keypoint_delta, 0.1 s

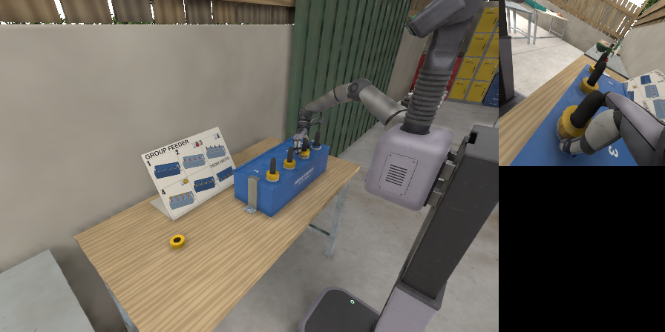R 265 537 1063, 25 93 -27, -73 0 -68, 58, tips 13 4 104, 20 74 106, 6 75 106, -8 34 55. Base. Camera 713, 0 50 86, 100 0 0

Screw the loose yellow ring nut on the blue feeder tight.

R488499477485500561564500524t499500500i500500500m500500500r500500500 B500500500
